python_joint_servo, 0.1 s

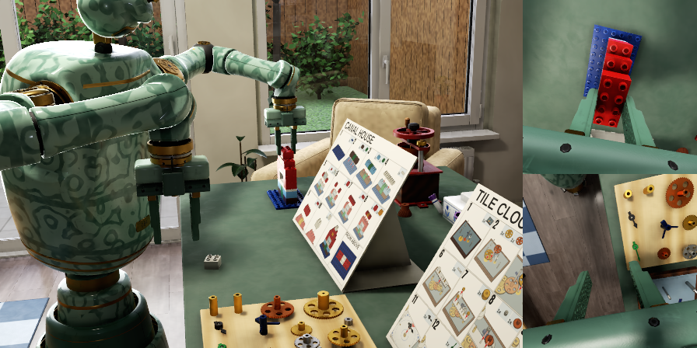R joints 109 70 -89 121 -123 118 72, 421 -319 210, -2 0 -100, 86 50 -1, 48. L joints 64 102 -60 121 121 -96 -12, 346 479 150, 0 0 -100, 88 48 0, 30. Torso joints 254. Base. Camera 870 -1111 560, -34 90 -27, 94 34 -4
right.servo_j([1.900, 1.224, -1.562, 2.119, -2.145, 2.056, 1.251])
right.gripper.move(0.048)
left.servo_j([1.116, 1.772, -1.054, 2.105, 2.119, -1.675, -0.204])
left.gripper.move(0.030)
torso.move(0.254)
base.move(0.000, 0.000, 0.000)

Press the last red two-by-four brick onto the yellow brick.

right.servo_j([1.900, 1.223, -1.562, 2.118, -2.145, 2.057, 1.252])
left.servo_j([1.112, 1.769, -1.058, 2.103, 2.113, -1.668, -0.206])
left.gripper.move(0.000)
